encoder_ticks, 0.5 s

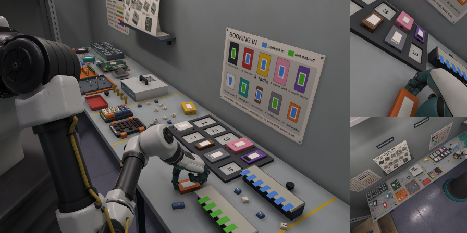R joints -23 22 123 -13 -79 62, 304 -375 20, 0 0 -100, 66 -75 0, 64, tips 15 5 125, 24 84 126, 6 84 125, -10 40 65, -22 39 59. Torso joints 376. Base. Camera -349 -548 634, 83 28 -49, 33 -95 1
1791,2294,3447,1905,1149,2750,64,15,5,125,24,84,126,6,84,125,-10,40,65,-22,39,59,376,0,0,2048

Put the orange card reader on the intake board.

1799,2360,3524,1959,1061,2769,47,17,39,120,23,65,124,6,66,121,-9,40,60,-20,40,55,376,0,0,2048
